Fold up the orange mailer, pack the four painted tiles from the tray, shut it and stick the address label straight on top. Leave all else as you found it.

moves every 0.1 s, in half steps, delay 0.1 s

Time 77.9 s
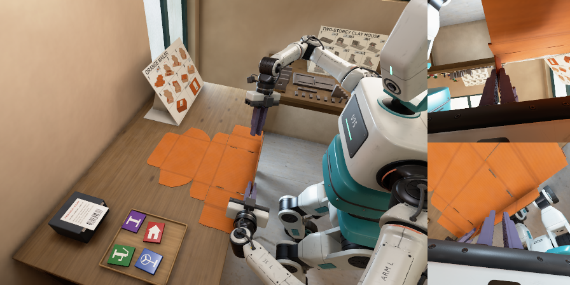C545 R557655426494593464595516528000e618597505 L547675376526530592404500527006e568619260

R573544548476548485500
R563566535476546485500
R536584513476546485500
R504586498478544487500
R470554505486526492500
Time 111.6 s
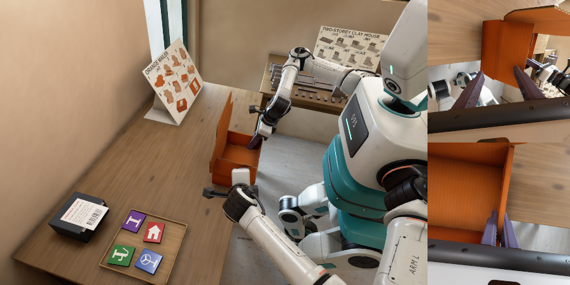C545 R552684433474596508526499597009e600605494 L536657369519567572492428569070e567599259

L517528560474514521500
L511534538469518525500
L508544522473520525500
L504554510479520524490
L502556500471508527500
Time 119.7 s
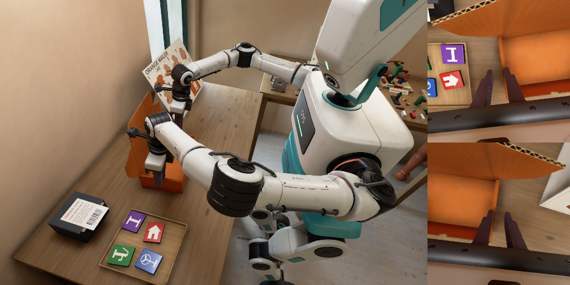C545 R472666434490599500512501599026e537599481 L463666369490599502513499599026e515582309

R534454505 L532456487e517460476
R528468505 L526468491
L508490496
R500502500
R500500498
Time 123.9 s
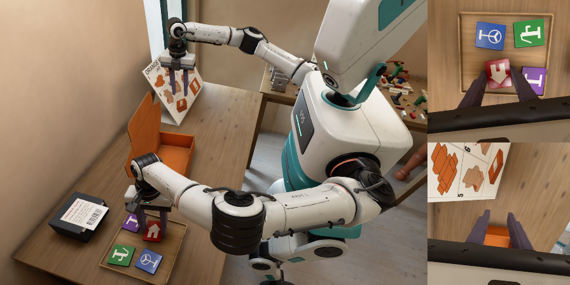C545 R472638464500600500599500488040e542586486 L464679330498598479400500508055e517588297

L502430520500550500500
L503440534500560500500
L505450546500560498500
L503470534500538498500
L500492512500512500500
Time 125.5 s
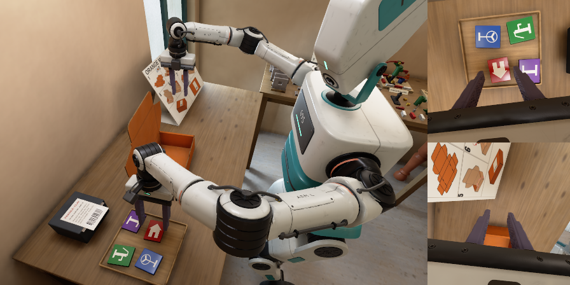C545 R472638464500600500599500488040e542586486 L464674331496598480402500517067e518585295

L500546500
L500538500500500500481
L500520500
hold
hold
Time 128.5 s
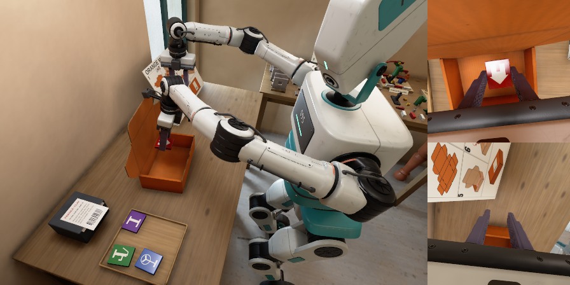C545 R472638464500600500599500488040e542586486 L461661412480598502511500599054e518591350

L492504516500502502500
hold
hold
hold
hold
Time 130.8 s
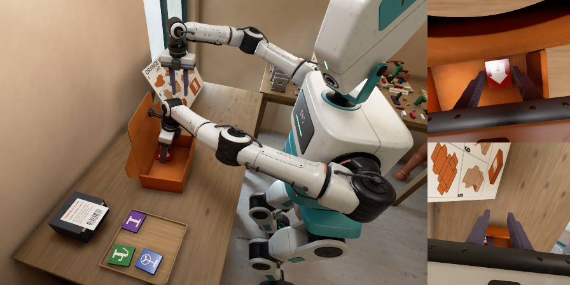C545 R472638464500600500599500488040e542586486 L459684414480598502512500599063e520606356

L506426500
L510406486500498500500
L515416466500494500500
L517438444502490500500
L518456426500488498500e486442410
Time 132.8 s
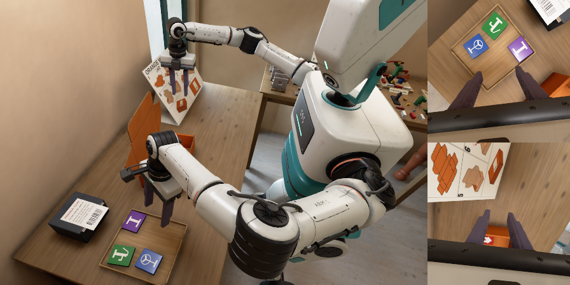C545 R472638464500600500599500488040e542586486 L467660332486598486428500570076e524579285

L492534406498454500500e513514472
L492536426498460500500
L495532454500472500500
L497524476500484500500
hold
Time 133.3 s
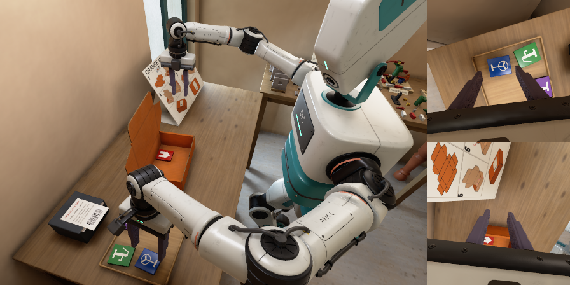C545 R472638464500600500599500488040e542586486 L465669309493598481407500536076e527584277

hold
hold
hold
hold
L500500502
hold
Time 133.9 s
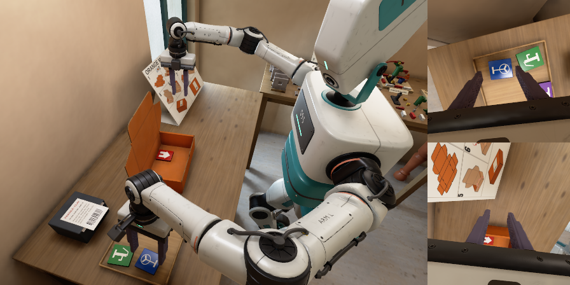C545 R472638464500600500599500488040e542586486 L465670309493598481406500535076e527584277

hold
L500506500
L496538502
L494568502
L496564500
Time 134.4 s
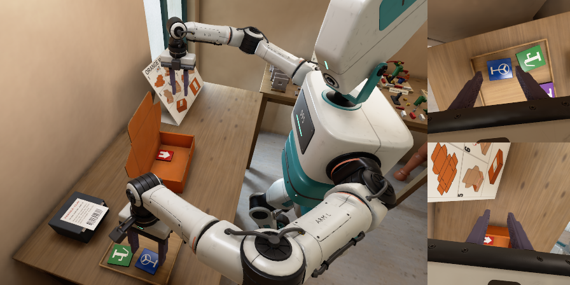C545 R472638464500600500599500488040e542586486 L465678309493598481406500535076e525587279

L498544498498500500482
L500522500
hold
hold
L500494500
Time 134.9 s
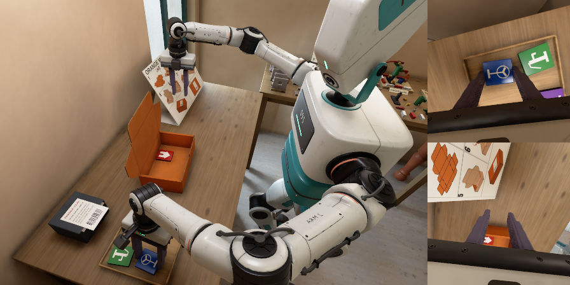C545 R472638464500600500599500488040e542586486 L464684309493598480406500535064e524590280

L500468500
L500438504502504500492
L503422524500522500500e512460498
L505422548500542500500
L508436570500550500500
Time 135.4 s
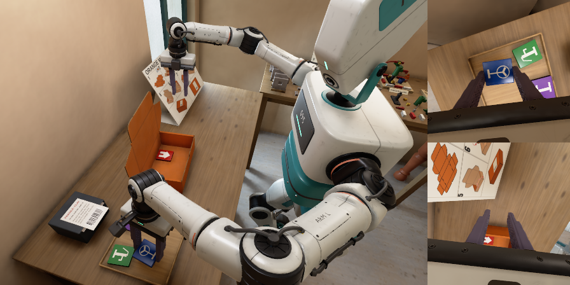C545 R472638464500600500599500488040e542586486 L465670313490598482411500546064e526585279

L510452584500550498500
L508468594500550498500
L504478598500550500500
L504486598500550500500e481486546
L504490600500550500500
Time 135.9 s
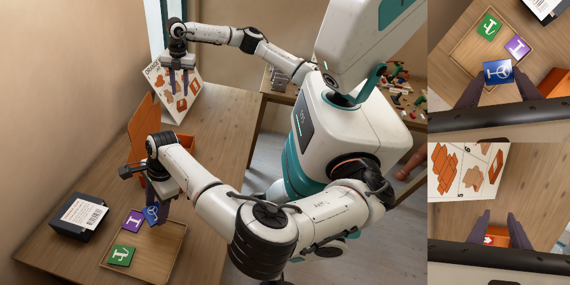C545 R472638464500600500599500488040e542586486 L467659338483598488443501582064e524579286

L500494600502550500500
L498498600502550500500
L494500600502550500500
L490502598502546502500
L480502590500534502500
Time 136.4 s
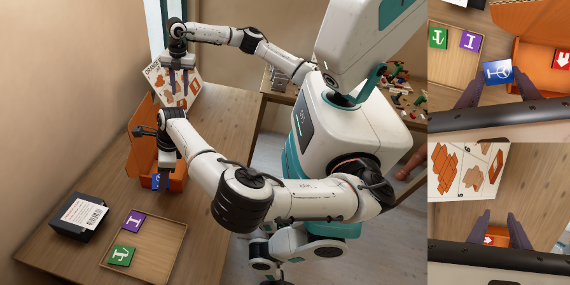C545 R472638464500600500599500488040e542586486 L466658366480598497488500599064e517579302

L470502583500524500500
L468506581500518500500
L468510577502516502500
L475512557502512502500
L483512534502508502500
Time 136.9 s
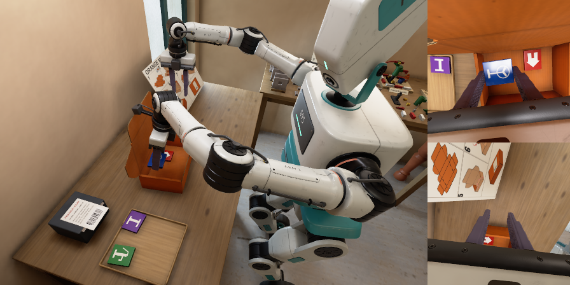C545 R472638464500600500599500488040e542586486 L459660388480598502510500599064e514585323

L490506516
hold
hold
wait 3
L500500498
hold
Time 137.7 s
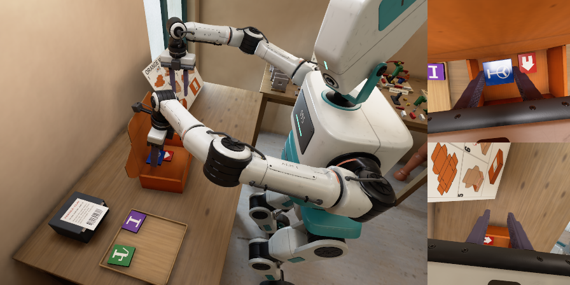C545 R472638464500600500599500488040e542586486 L457661391480598503512500599064e513588328

hold
hold
L500540500
L498580500e494534508
L496594500
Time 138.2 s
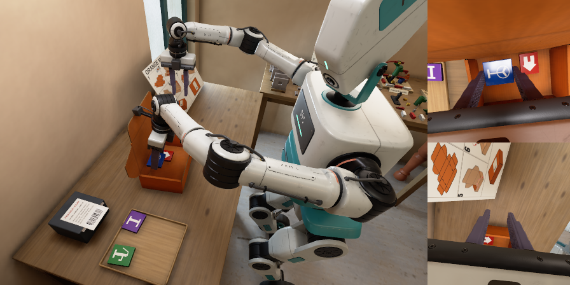C545 R472638464500600500599500488040e542586486 L457668391480598503512500599064e513589328

L496582500
L500556500
L500530500500500500510
L500512500500500500509
L500504500
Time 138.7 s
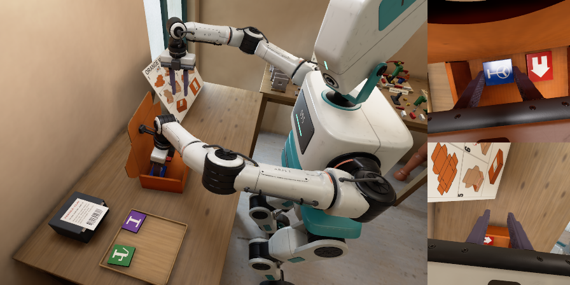C545 R472638464500600500599500488040e542586486 L456684391480598503512500599064e512599330

hold
hold
hold
L502492500
L504454500
L506414498
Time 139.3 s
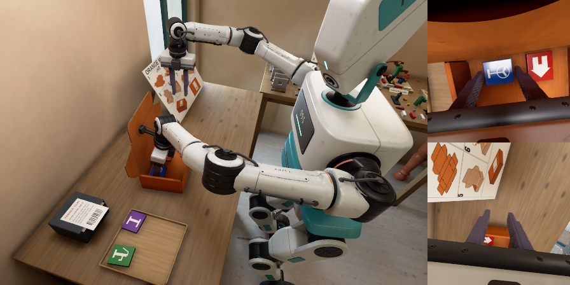C545 R472638464500600500599500488040e542586486 L456684391480598503512500599073e512598330

L514406488500494500500
L519422476500486500500
L523444457498484500500
L527460441498484500500
L528476429500484498500
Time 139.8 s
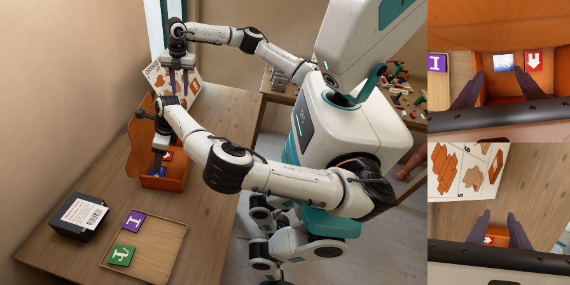C545 R472638464500600500599500488040e542586486 L461661384479598500503500600073e514583318

L526488423500480498500e514474430
L514494414500466498500e517478438
L502494406500452498500
L492498400500446498500
L486500400498444500500
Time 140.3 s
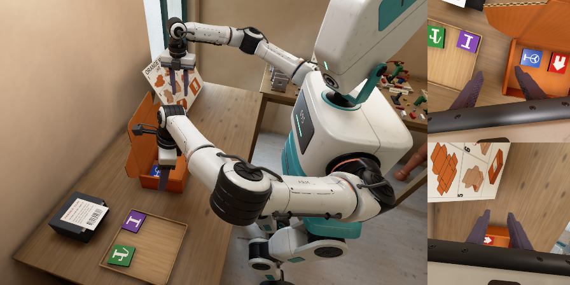C545 R472638464500600500599500488040e542586486 L465658363480598495475499597073e517579303

L482502402498444500500
L478504402500446500500
L472508403500446500500
L468512405498444498500e504506486
L462516411498444500500
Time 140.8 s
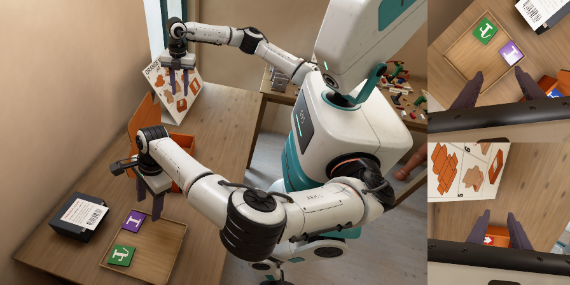C545 R472638464500600500599500488040e542586486 L460659335485598486429499571073e521580291

L458520415498446500500
L450530421500446500500
L444534433500448502500
L453532457498460502500
L466524479498474502500
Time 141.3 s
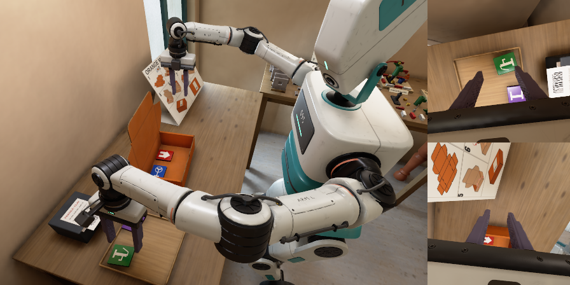C545 R472638464500600500599500488040e542586486 L447666312496598480403500524073e518587295

L482512494500488502500
hold
hold
L498500500498500500500
hold
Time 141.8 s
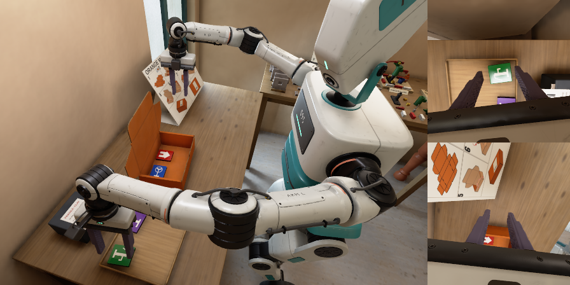C545 R472638464500600500599500488040e542586486 L443669310497598480401500512073e515592300

hold
L502524510500500500460
L504548518500500500460
L502550514500502500460
L500538504500500500460
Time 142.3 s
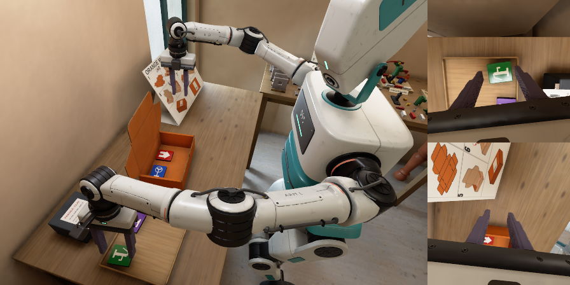C545 R472638464500600500599500488040e542586486 L443675312498598479401500512070e514595302

L500530500500500500460
L500522502500500502467
L508512506
L518510510
L524510511
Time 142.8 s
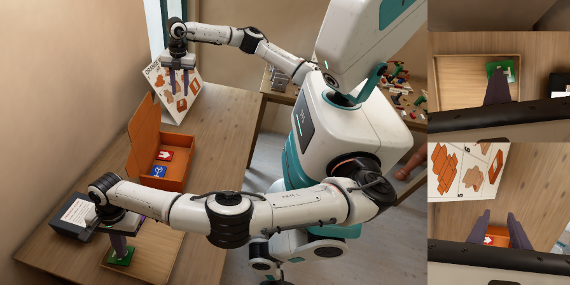C545 R472638464500600500599500488040e542586486 L444681313497598479401499512000e514597302

L524506511
L516494508
L506476502500500498540
L502446500502500498540
L502432500502502500540
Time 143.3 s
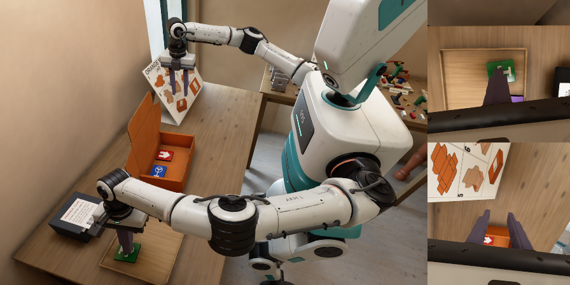C545 R472638464500600500599500488040e542586486 L448679315497598479401500512000e515594298

L500454500500502500540
L500486500500500498540
L500500500500500498531
hold
L500500500
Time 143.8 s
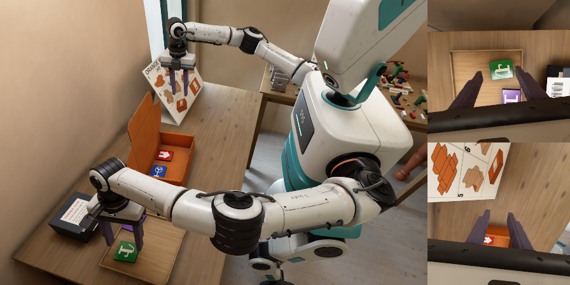C545 R472638464500600500599500488040e542586486 L448669315498598480401500513077e516590297

hold
hold
L496538500
L492572498e492532514
L494570498
L498546500500500502481
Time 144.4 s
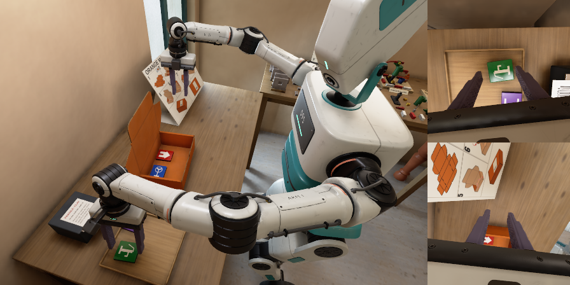C545 R472638464500600500599500488040e542586486 L447679315498598479401501513077e515595300

L500522500
L500506500
hold
hold
hold
L500494500500500500492
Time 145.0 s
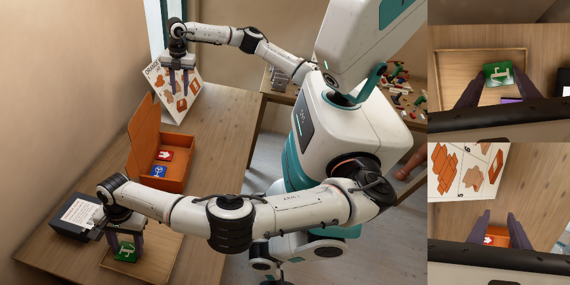C545 R472638464500600500599500488040e542586486 L447684315497598479401500513064e515596300

L500468500
L504438502500504500500
L522424517500524500500
L541424535500548500500
L549436555500558498500
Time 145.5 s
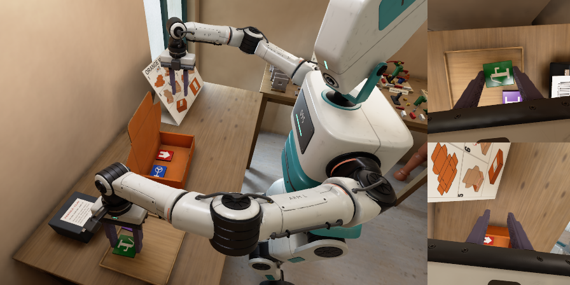C545 R472638464500600500599500488040e542586486 L449672316495598480402499521064e517589296

L550452571500558498500
L546468583500558498500
L544476587500558498500e504474510
L544484591500560498500e500478518
L542490591500560500500
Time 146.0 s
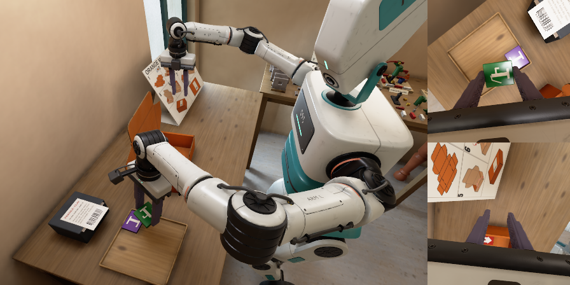C545 R472638464500600500599500488040e542586486 L463659339484598486433500574064e521578293

L540496593500558500500
L542496593500558498500
L544500593502558498500
L542502591502554500500
L528502587500538500500e487498552
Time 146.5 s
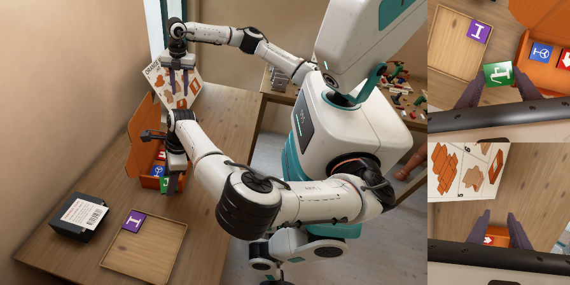C545 R472638464500600500599500488040e542586486 L475658365479598497484500599064e518577301

L512500588500520500500e486498568
L502500590502512500500e488502574
L502502588502510500500
L502502586500510500500
L502504588500510500500
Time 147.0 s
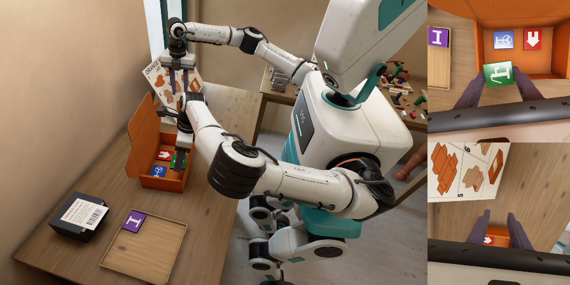C545 R472638464500600500599500488040e542586486 L478659387479598500502500600064e516578317

L500506588502510502500
L498508582502510502500
L493508562502508502500
L493510540500506500500
L494506518
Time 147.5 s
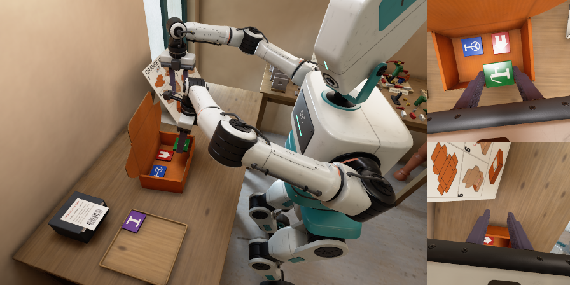C545 R472638464500600500599500488040e542586486 L478661409479598502511500599064e516583338

hold
hold
hold
L498540500
L496582500
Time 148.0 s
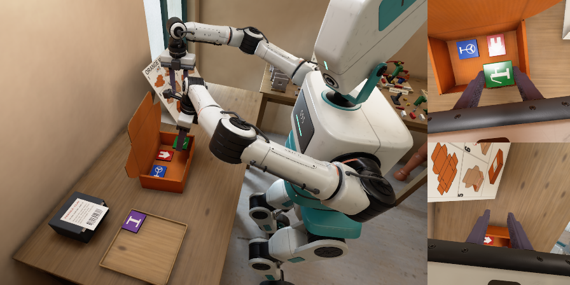C545 R472638464500600500599500488040e542586486 L477661412480598502512500599064e516584341

L496592502
L496580500502500502500
L496556500
L498532500500500500510
L500512500500500500509
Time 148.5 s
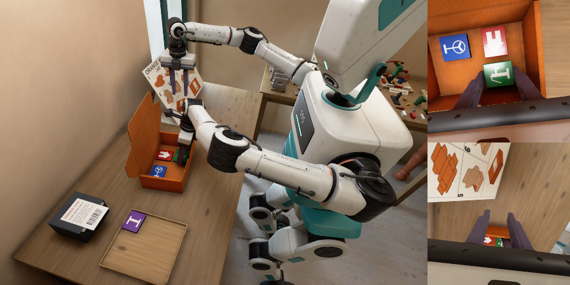C545 R472638464500600500599500488040e542586486 L476683412479598503512500599064e515596343

hold
hold
L500500500
hold
L500494500
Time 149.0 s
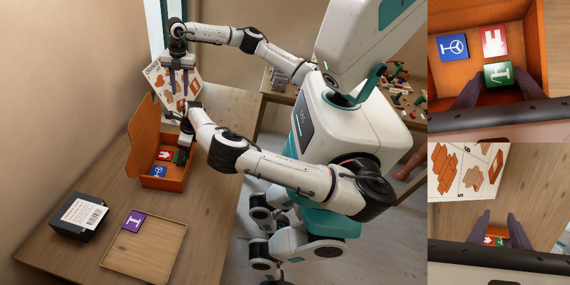C545 R472638464500600500599500488040e542586486 L476684412479598503512500599073e515597343

L504454500
L508414496
L509408478
L509424460500502500500e499446454
L505446438e499452436
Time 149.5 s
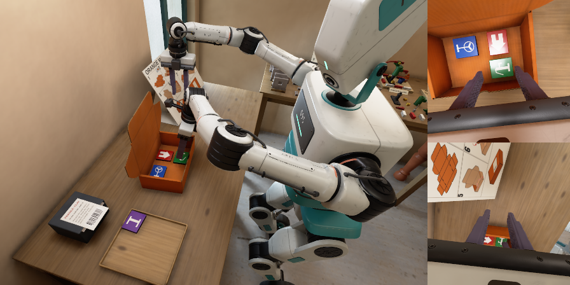C545 R472638464500600500599500488040e542586486 L478665407478598503513500599073e515585335

L504464422
L502478414
L500486412498502498500
L498492412
L496496412
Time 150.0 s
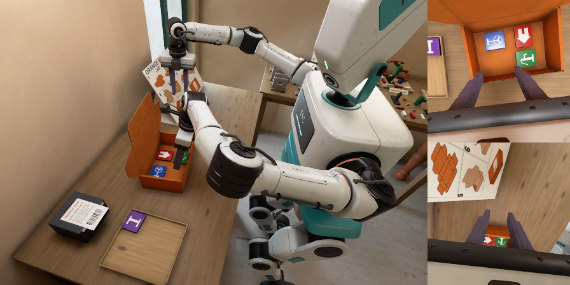C545 R472638464500600500599500488040e542586486 L478659386479598503514500599073e515579316

L482498412500504500500
L468496413500506500500
L462498415498506498500e519502440
L460500417498506498500
L456502419500506500500
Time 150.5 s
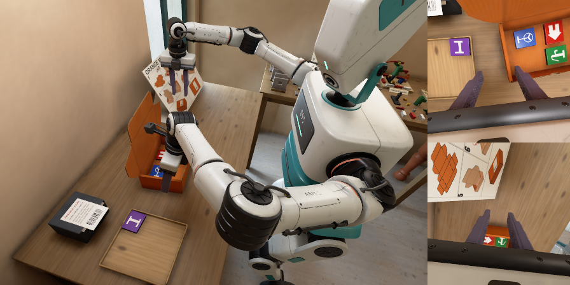C545 R472638464500600500599500488040e542586486 L471658362479598504518500598073e519579295

L450506421500506500500
L444514427498506500500
L439522437498506500500
L433534450500506500500
L433540462500506502500
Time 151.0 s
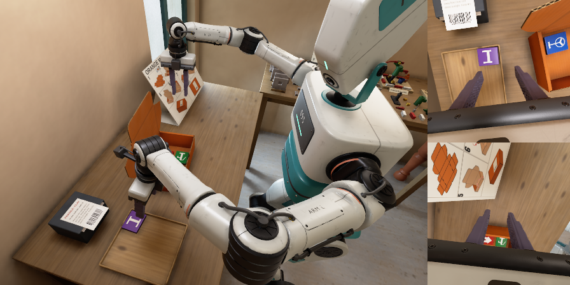C545 R472638464500600500599500488040e542586486 L454663341481598506525499597073e521587286

L445536477498504502500
L464524489498502502500
L484512496
L496504498
hold
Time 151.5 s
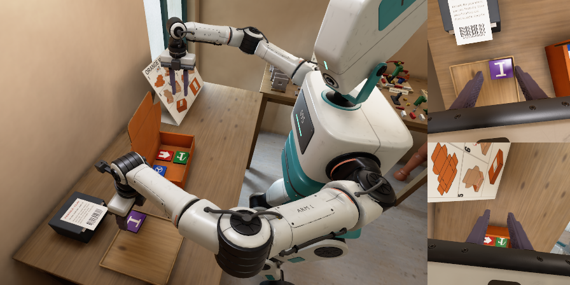C545 R472638464500600500599500488040e542586486 L445669337480598506527500596073e519591290

hold
L498524508500500500460
L496548512500500500460
L498550508500500500460
L500538504e496512506
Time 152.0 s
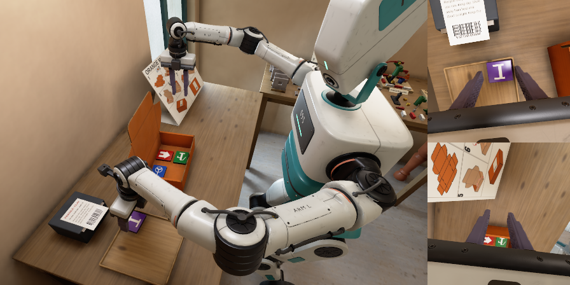C545 R472638464500600500599500488040e542586486 L445676339480598505527500596073e518594291

L500528500e498506504
L500520498500500500460
L502512490500500500467
L504508480
L505508472
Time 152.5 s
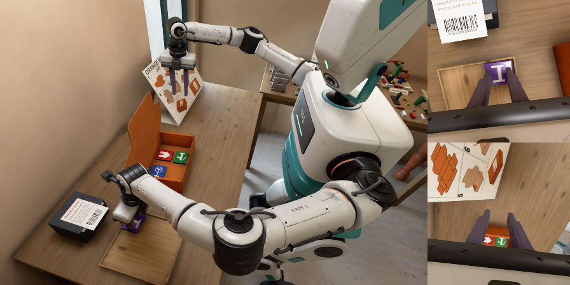C545 R472638464500600500599500488040e542586486 L445681337479598506527500596015e518596291

L505506476
L506494484
L504476490500500500540
L500446500500502500540
L500432502500504500540
